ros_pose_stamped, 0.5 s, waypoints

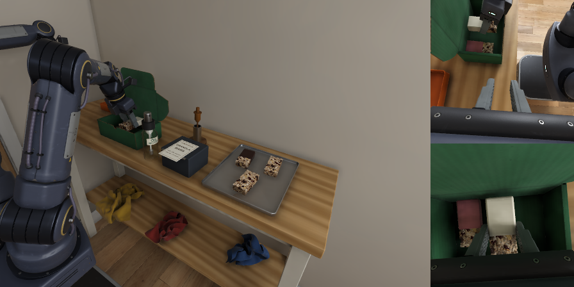R 499 -3 64, 35 0 -94, 0 -100 0, 43. L 429 217 187, 0 -57 -82, -100 0 0, 26. Base. Camera -54 -710 460, 76 42 -49, 51 -86 6
right_pose: {position: {x: 0.4992, y: -0.0032, z: 0.0645}, orientation: {x: 0.984, y: 0.000, z: 0.178, w: 0.001}}
right_gripper: {position: 0.0433}
left_pose: {position: {x: 0.4293, y: 0.2168, z: 0.1866}, orientation: {x: 0.674, y: -0.675, z: 0.214, w: 0.212}}
left_gripper: {position: 0.0260}
base: {forward: 0.0000, left: 0.0000, turn_left: 0.000}

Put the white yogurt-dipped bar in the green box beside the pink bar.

right_pose: {position: {x: 0.5035, y: 0.0078, z: 0.0215}, orientation: {x: 0.984, y: 0.000, z: 0.177, w: 0.001}}
right_gripper: {position: 0.0513}
left_pose: {position: {x: 0.4292, y: 0.2169, z: 0.1866}, orientation: {x: 0.674, y: -0.675, z: 0.214, w: 0.211}}
base: {forward: -0.0001, left: 0.0002, turn_left: 0.000}
